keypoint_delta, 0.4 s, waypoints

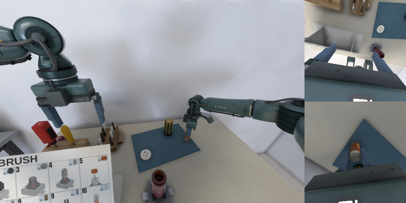R 218 460 441, -1 100 1, -36 0 -93, 31. L -214 199 236, 0 100 0, 99 0 15, 110. Base. Head -9 29. Camera 530, 0 49 87, 100 0 0

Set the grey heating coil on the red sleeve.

R473445463492500497507500502 B500500500
